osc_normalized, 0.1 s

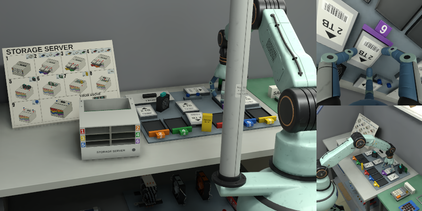R 605 68 39, 0 0 -100, -26 97 0, 65, tips 0 -40 146, 36 20 145, -35 21 146. Base. Camera -1011 479 763, 90 -8 -43, -7 -100 2

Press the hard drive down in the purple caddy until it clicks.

[-0.002, 0.001, 0.028, 0.000, 0.000, 0.000, 0.07, 0.000, -0.007, 0.003, 0.001, 0.006, 0.005, 0.000, 0.000, 0.000, 0.000, 0.000, 0.000]
